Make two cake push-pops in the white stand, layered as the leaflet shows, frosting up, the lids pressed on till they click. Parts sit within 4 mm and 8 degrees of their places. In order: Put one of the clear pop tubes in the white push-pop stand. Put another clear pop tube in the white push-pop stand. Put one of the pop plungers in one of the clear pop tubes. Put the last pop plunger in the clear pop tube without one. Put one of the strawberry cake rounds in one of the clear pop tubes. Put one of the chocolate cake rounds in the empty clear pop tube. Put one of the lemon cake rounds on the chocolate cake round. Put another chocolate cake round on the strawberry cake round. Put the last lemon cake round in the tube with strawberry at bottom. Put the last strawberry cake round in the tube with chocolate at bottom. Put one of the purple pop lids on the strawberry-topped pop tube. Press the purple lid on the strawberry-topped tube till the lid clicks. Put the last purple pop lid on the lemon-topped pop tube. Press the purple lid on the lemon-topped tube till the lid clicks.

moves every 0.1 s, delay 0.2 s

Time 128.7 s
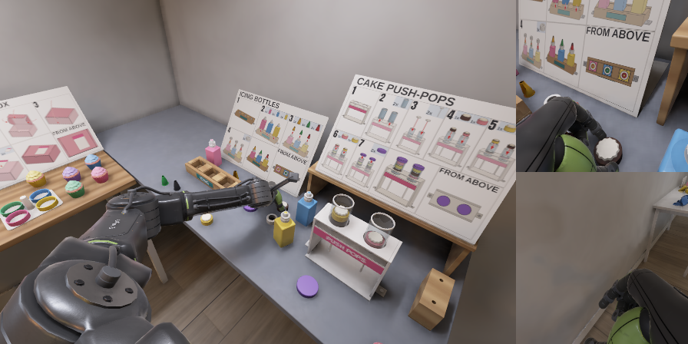C538 R665591249523579557593500463026t515518624i515575626m506543574r490540566l479539559e610568157 L521652403546588510520500402018t515477624i515432626m507456567r490459560l479460554e438593337 E542538

L499464499
L500456499e494481507
L501451499e495479507
L505448496e499482507
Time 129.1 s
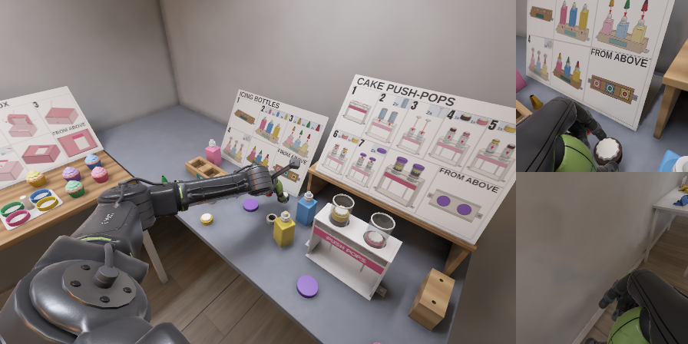C538 R665591249523579557593500463026t515518624i515575626m506543574r490540566l479539559e610568157 L520637403546588510521500402018t515477624i515432625m507456567r490459559l479460554e435587339 E542538

L511449491
L520455485
L528460481
L533467478
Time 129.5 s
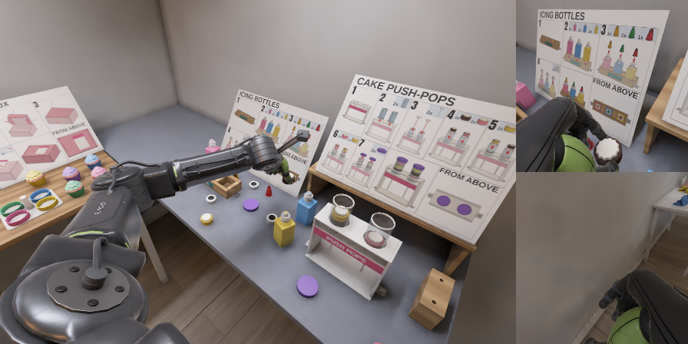C538 R665591249523579557593500463026t515518624i515575626m506543574r490540566l479539559e611568157 L526615400546588510521500402018t515476624i515432625m507456567r490459559l479460554e437581342 E542538

L535471475
L534472471e532498507
L530472467t501494499i501506498m500500499r499499499e531495506
L524473462e528494505
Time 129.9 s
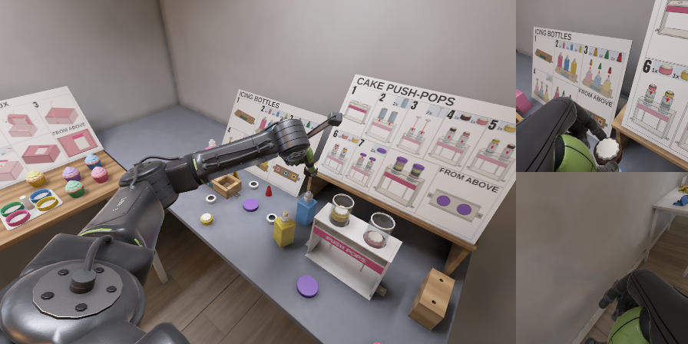C538 R665591249523579557593500463026t515518624i515575626m506543574r490540566l479539559e610568157 L540602389546588509520500402018t515476624i515432625m507456567r490459559l479460554e450580345 E542538

L520475458
L515477456
L511478454
L509478453e526493501
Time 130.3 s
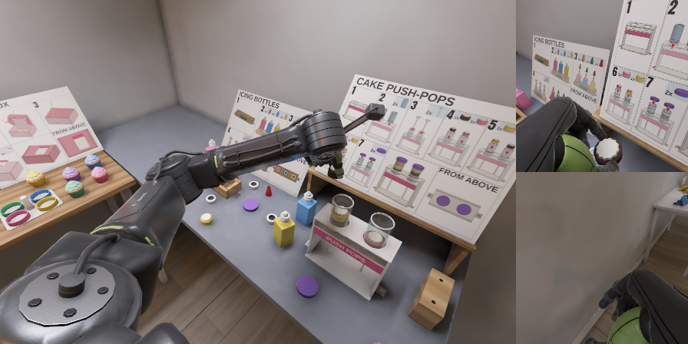C538 R664591249523579557593500463026t515518624i515575626m506543574r490540566l479539559e610568157 L550591371546588510520500402017t515476624i515433625m507456566r490459559l479460554e461579347 E542538

L509480453e524482503
L508490455e519477504
L507502459e516477503
L504516475499500500500e507483502
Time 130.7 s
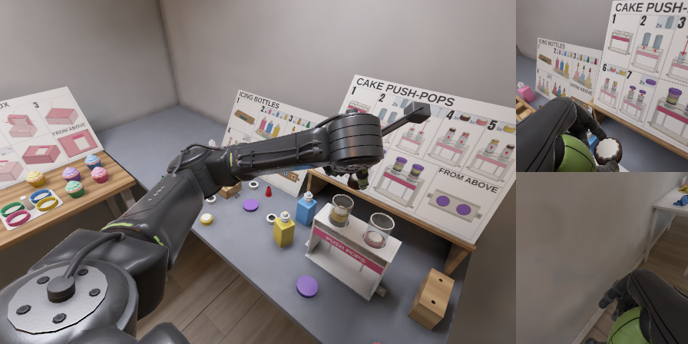C538 R665591249523579557593500463026t515518624i515575626m506543574r490540566l479539559e610568157 L554584351546588510520501402017t515476624i515433625m507456566r490459559l478460554e471572348 E542538

L501523491e497490502
L498516499e495497501
L497505500e498499500
L498500500
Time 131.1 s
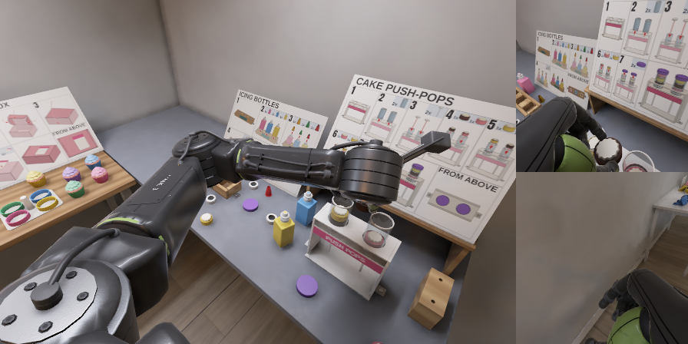C538 R664591249523579557593500463026t515518624i515575626m506543574r490540566l479539559e610568158 L555591344546588510521500402017t515476624i515433625m507456566r490459559l478460554e472567349 E542538

hold
L501499499
L508501497e510495499
L515503495e515492499
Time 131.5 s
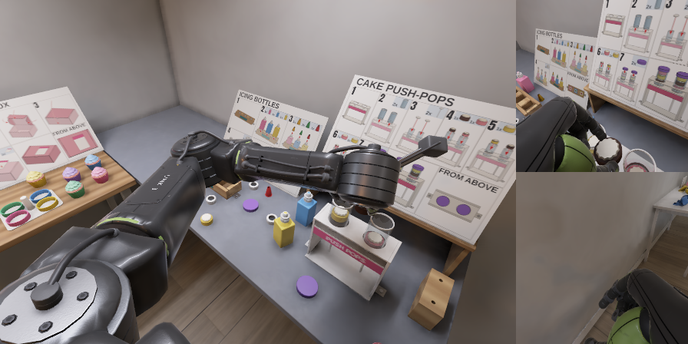C538 R665591249523579557593500463026t515518624i515575626m506543574r490540566l479539559e610568158 L555592344546588509520500402017t515476624i515433625m507456566r490459559l478460554e472567349 E542538

L518503494e519495497
L517503495e519497496
L513505496
L508506497
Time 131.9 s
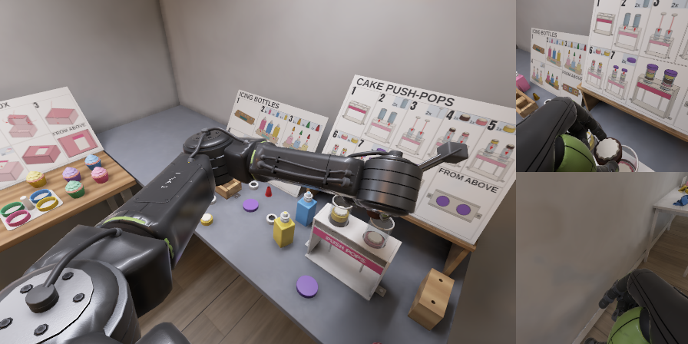C538 R665591249523579557593500463026t515518624i515575626m506543574r490540566l479539559e610568158 L563594342546588509520500402017t515476624i515433625m507456566r490459559l478460554e480565348 E542538

L503507498
L500508499
L499507500
L499505500
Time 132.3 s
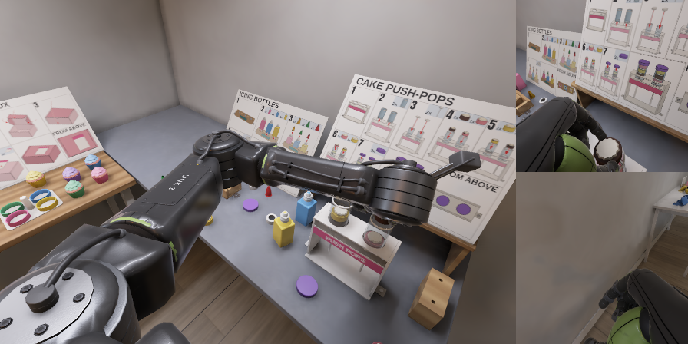C538 R664591249523579557593500463026t515518624i515575626m506543574r490540566l479539559e610568158 L566597341546588509520500402017t515476624i515433625m507456566r490459559l478460554e482567347 E542538

hold
hold
L498499500
hold
